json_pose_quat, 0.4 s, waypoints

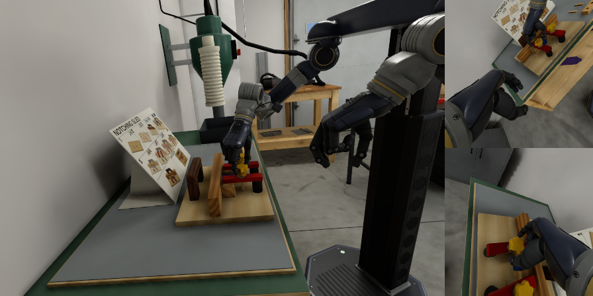R 521 -58 119, -1 -1 -100, 83 55 -1, 32, tips 15 15 124, 15 79 125, 6 44 73, -10 40 64, -21 38 57. L 423 220 216, 0 0 -100, -77 64 0, 38, tips 15 -20 124, 24 -73 125, 7 -73 125, -10 -40 66, -21 -39 60. Base. Camera 775 545 417, -30 -90 -33, -93 35 -11
{"right": {"position": [0.521, -0.058, 0.119], "rotation": [0.001, 0.473, 0.881, -0.007], "gripper": 0.032, "thumb": [0.015, 0.015, 0.124], "index": [0.015, 0.079, 0.125], "middle": [0.006, 0.044, 0.073], "ring": [-0.010, 0.040, 0.064], "little": [-0.021, 0.038, 0.057]}, "left": {"position": [0.423, 0.220, 0.216], "rotation": [0.002, -0.422, 0.907, -0.001], "gripper": 0.038, "thumb": [0.015, -0.020, 0.124], "index": [0.024, -0.073, 0.125], "middle": [0.007, -0.073, 0.125], "ring": [-0.010, -0.040, 0.066], "little": [-0.021, -0.039, 0.060]}, "base": [0.000, 0.000, 0.000]}

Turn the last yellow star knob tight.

{"right": {"position": [0.522, -0.058, 0.120], "rotation": [-0.001, 0.082, 0.997, -0.002], "thumb": [0.015, 0.014, 0.124], "middle": [0.006, 0.044, 0.074], "ring": [-0.010, 0.040, 0.066], "little": [-0.021, 0.038, 0.058]}, "left": {"position": [0.424, 0.220, 0.216], "rotation": [0.000, -0.421, 0.907, 0.000], "gripper": 0.039, "little": [-0.021, -0.039, 0.059]}}
